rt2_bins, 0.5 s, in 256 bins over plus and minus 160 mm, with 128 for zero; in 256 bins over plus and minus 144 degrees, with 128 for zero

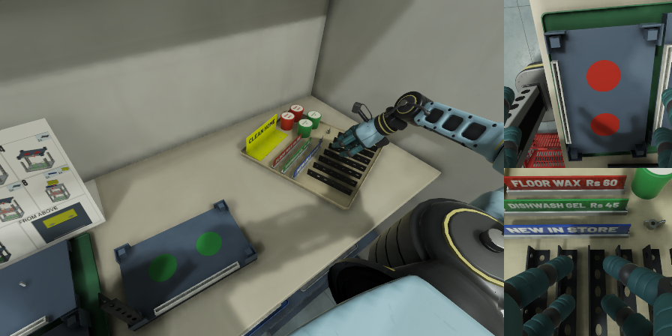R 369 -625 964, 56 13 -82, 23 -97 0, 23, tips 19 -19 131, 19 20 131, -19 19 131, -19 -19 131. L 333 397 1057, -1 -8 -100, 99 -17 0, 112, tips 19 66 131, 19 -66 131, -19 -66 131, -19 66 131. Base. Head -39 46. Camera 114 -51 1446, 54 -44 -72, -63 -78 0

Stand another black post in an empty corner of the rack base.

0 128 128 101 128 128 128 245 128 132 127 128 121 126 128 122 127 128 134 127 128 128 128 128 128 128 0 128 128 128 128 128 128 128 128 128 128 128 128 128 128 128 128 128
